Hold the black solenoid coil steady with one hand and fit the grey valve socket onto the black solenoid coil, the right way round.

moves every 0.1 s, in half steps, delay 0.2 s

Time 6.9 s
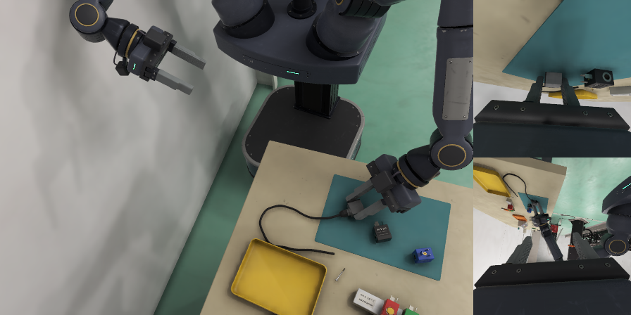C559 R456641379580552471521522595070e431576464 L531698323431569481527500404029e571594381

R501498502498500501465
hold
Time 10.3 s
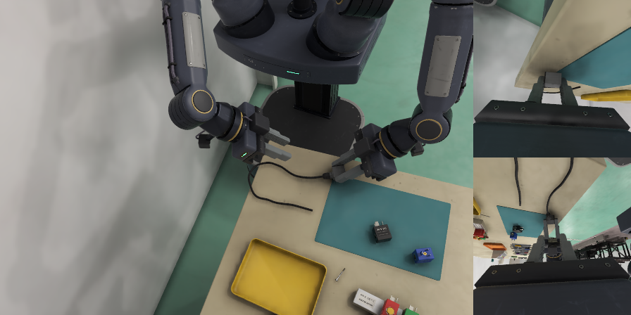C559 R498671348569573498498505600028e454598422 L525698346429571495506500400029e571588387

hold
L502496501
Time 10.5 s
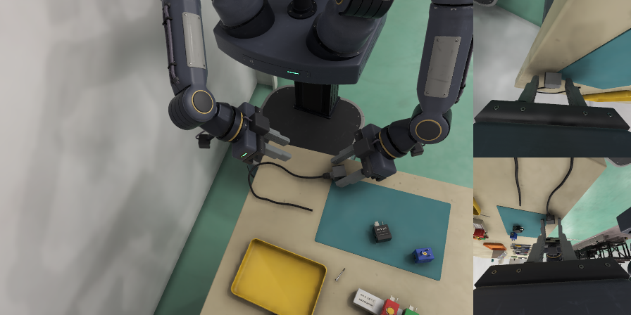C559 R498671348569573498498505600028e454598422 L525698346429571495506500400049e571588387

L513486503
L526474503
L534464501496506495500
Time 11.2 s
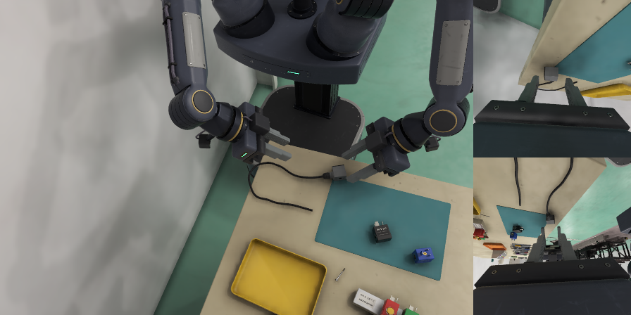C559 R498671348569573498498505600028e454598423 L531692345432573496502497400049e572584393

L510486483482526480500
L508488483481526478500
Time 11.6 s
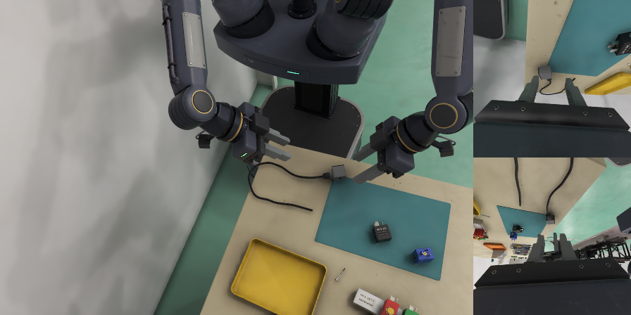C559 R498671348569573498498505600028e454598422 L534688342442581499482486403049e570582395

L507486481484526480500
L507486481482526480500
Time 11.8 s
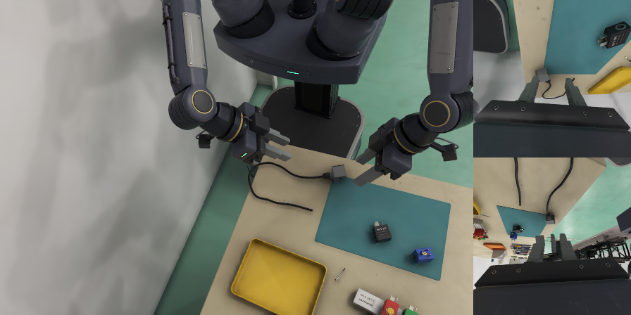C559 R498671348569573498498505600028e454598422 L535687339449586498472481406049e569581396

L507488481482524480500
L507486481483524478500
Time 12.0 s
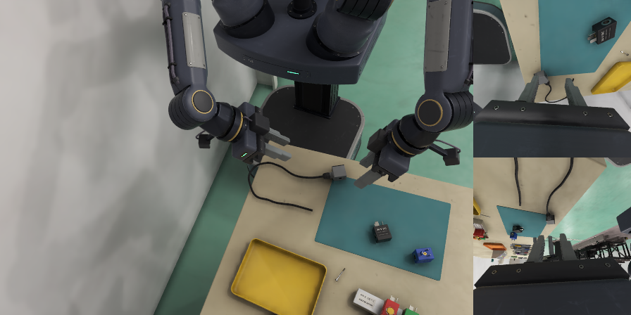C559 R498671348569573498498505600028e454598422 L536685337455589498461478411049e567580397

L505486480483526478500
L505486482481526478500
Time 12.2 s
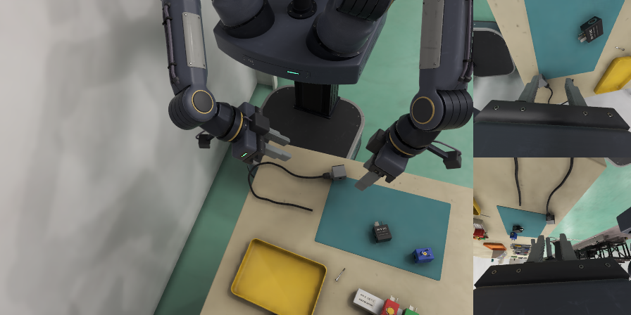C559 R498671348569573498498505600028e455598423 L537684335461592496452476416049e566580397

L507486481482526480500
L509484479482526480500
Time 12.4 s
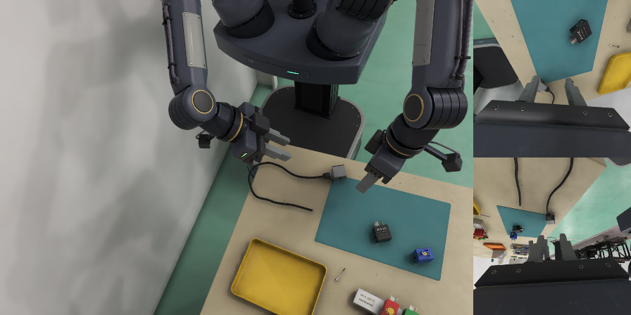C559 R498671348569573498498505600028e455598423 L537683333468595494442475423049e565579398

L506484478484526480500
L507484479483526478500
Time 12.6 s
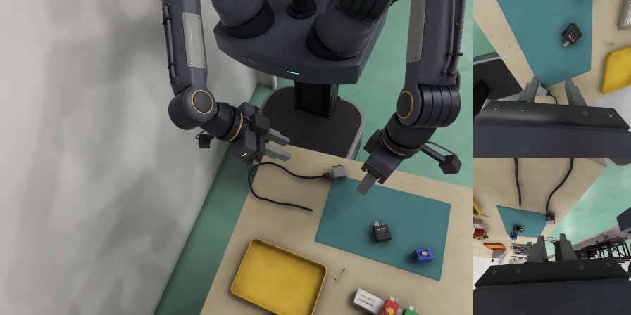C559 R498671348569573498498505600028e455598423 L538682330475596490433475430049e564578399

L507486479481526478500
L507486479482526480500
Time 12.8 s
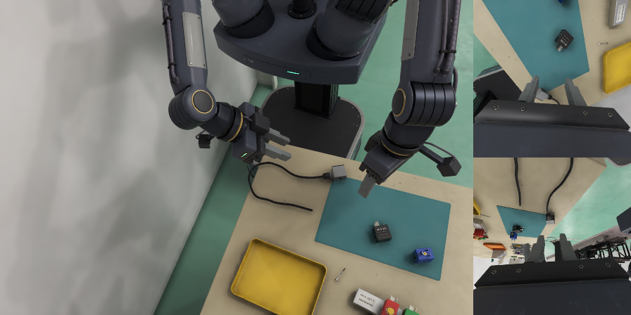C559 R498671348569573498498505600028e455598423 L539680328480597486425476439049e563578399

R502498501501500502500 L505486480482526480500
R513504496500498508500 L504488478481526478500
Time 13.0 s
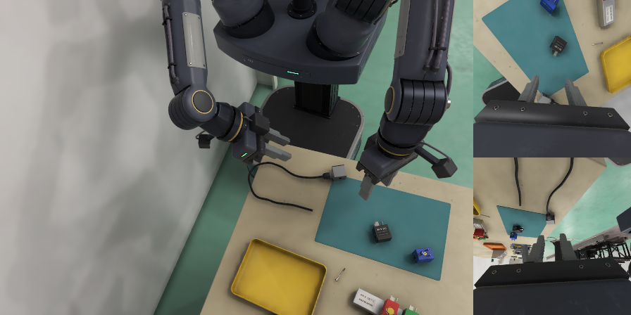C559 R498671348569573498498505600028e455598423 L540679325487597481417479448049e562578400

R526512491502496514500 L506492478481526478500
R539524485503494520500 L508502475484524480500
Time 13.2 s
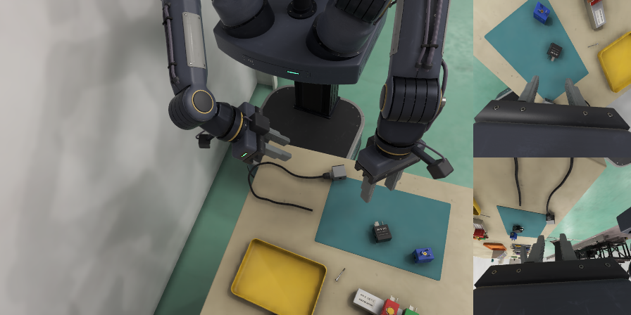C559 R499671348568573498499504600028e455598422 L541678323492597476411482458049e561577401

R550538484505494524500 L505510474484524481500
R547554491503496518500 L505528474485522483500
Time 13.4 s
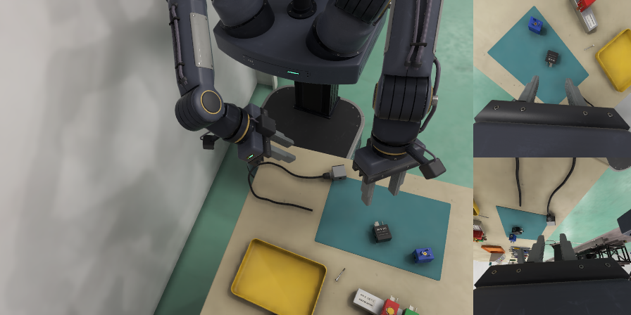C559 R501672347564576499497504600028e458600421 L541677320497595470406487468049e559577401

R539560499502498508500 L504542476487518485500
R526554503501500502500 L501544481490512488500
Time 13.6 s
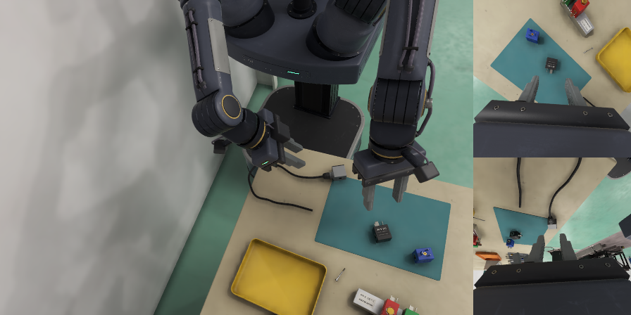C559 R506676345558582502494501600028e465604418 L542678317500594465403492477049e558577400

R519538503 L500534485494508493500
R512520505 L502520493
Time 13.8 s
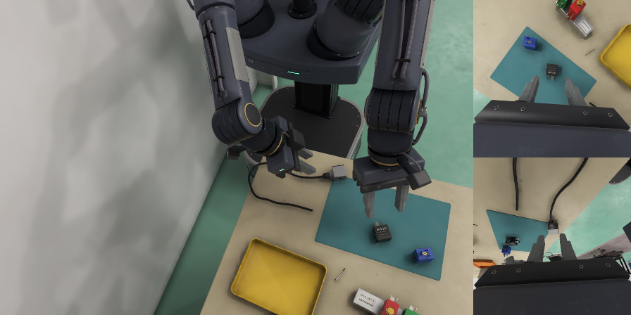C559 R511683344555584504493500600028e469607416 L543683314503592461401496484049e555579396

hold
hold
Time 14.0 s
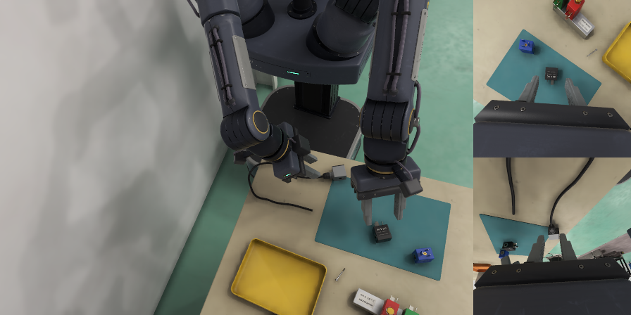C559 R513687344555584504493500600028e470609415 L542687312504591458401499487049e553581393

R499498502
hold
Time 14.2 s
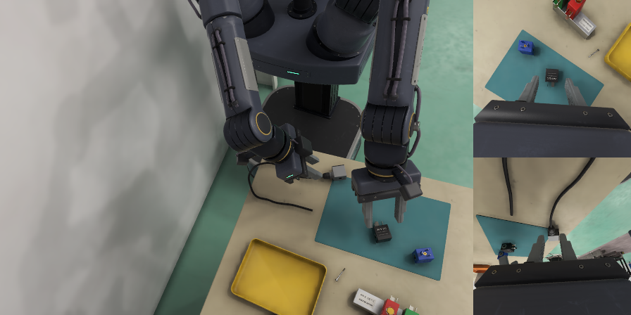C559 R514688345555584504493500600028e470610415 L543688311504591458401499488049e553581393

hold
R507510502
R514522504501500502500 L499500502
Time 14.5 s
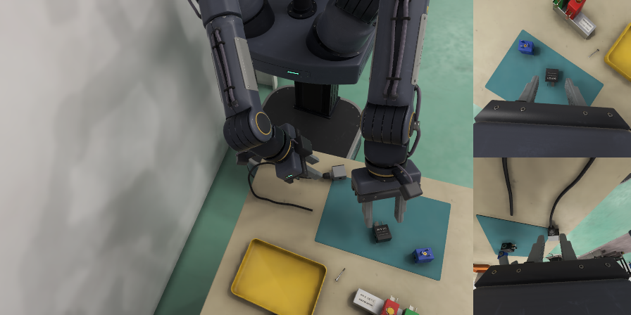C559 R514688345555584504493500600028e470610415 L543688312504591458401499488049e553581393

R518530505e522516496 L500516494
R520532505 L503532487499500498500
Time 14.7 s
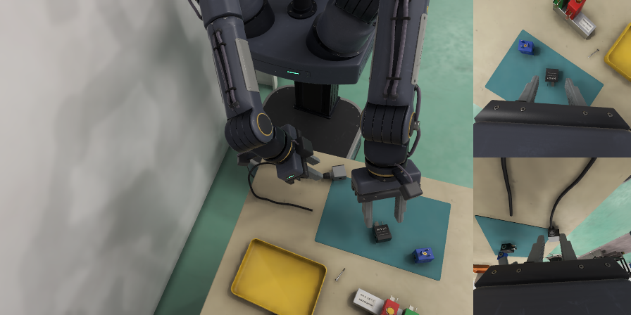C559 R515690345555584504493500600028e470610414 L543688312504591458401499488049e553581393

R519530503 L503540482499498498500
R518524503 L501538483
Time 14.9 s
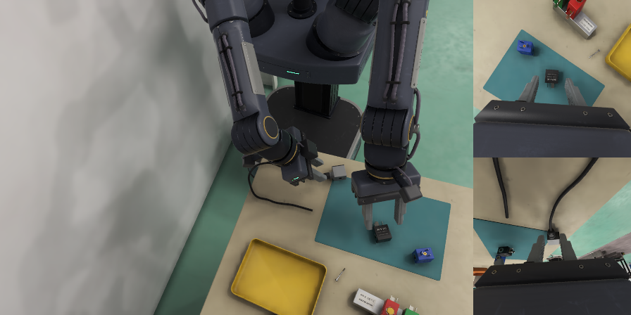C559 R517693345554584504493500600028e473612414 L543690310504591458401499488049e552582392

R514516504 L501530489
R510512506 L502522491
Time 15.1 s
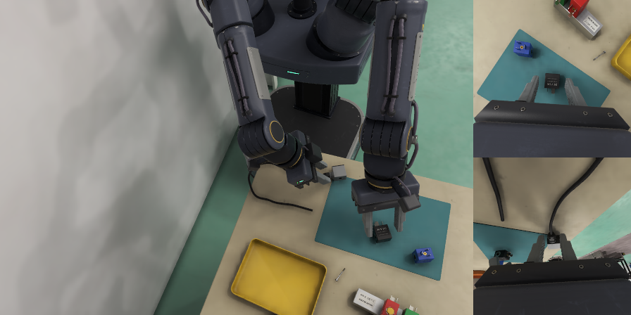C559 R519697345554584504493500600028e474614413 L543695308505591458401500487049e550585388

R505504503498502501500 L499510496500500500500
hold
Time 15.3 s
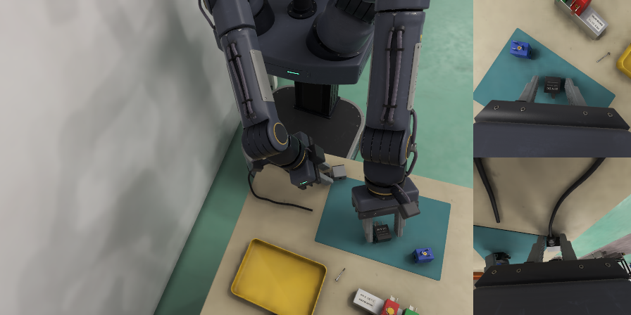C559 R520698345554584504493500600028e475615413 L543698307505591458401500487049e549587385

hold
hold
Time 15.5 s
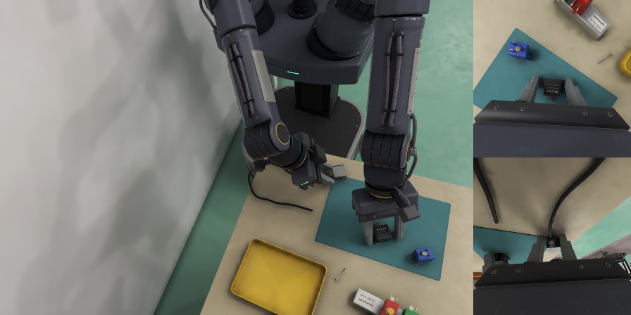C559 R521699345554584503494500600028e476615413 L544699306505591458401500487049e549588384

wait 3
L499496502
hold
hold
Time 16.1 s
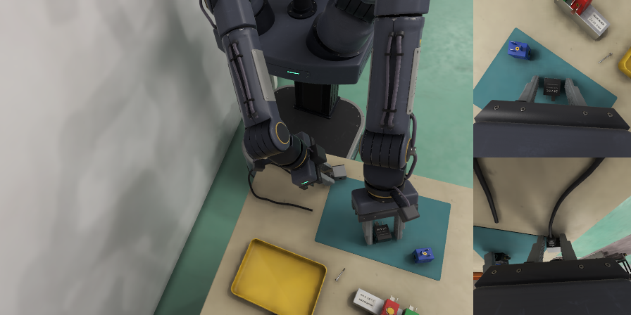C559 R521699345554584503494500600028e476615413 L543699306505591458401500487049e549588384

hold
R499498502500500500472 L499498502500500500460
L499498502500500500460
L499498502500500500460
L499498502500500500460
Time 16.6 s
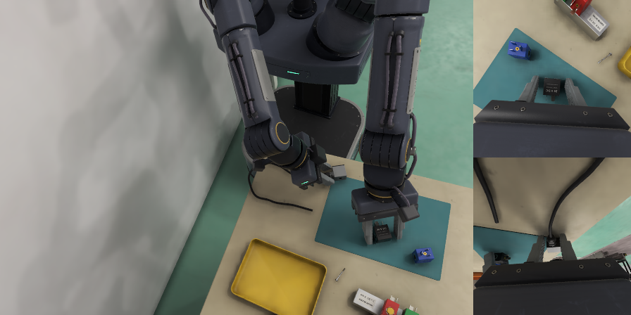C559 R521699345554584503494500600028e476615413 L543699306505591458401500487049e549588384

L499498502500500500468
hold
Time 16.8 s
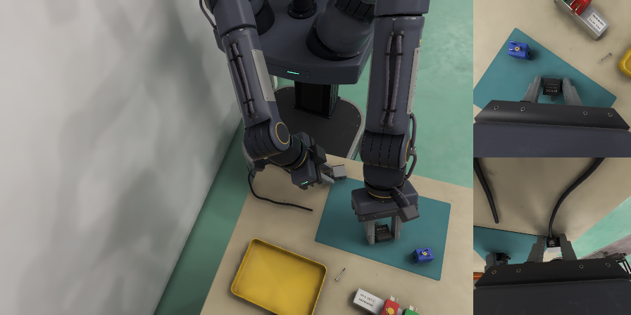C559 R521699345554584503494500600028e476615413 L543699306505591458401500487032e549588384

hold
hold
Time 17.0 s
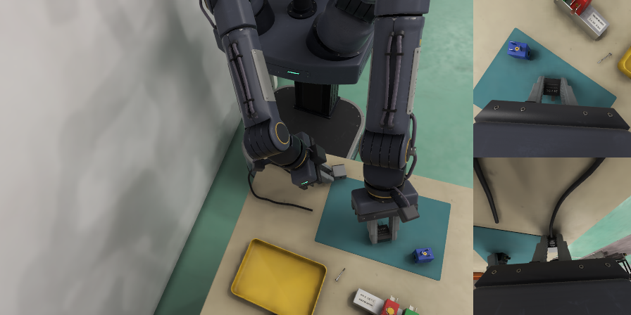C559 R521699345554584503494500600016e476615413 L543699306505591459401500487028e549588384

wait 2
R501478504
R501462504498498499500
R499458502489492499500
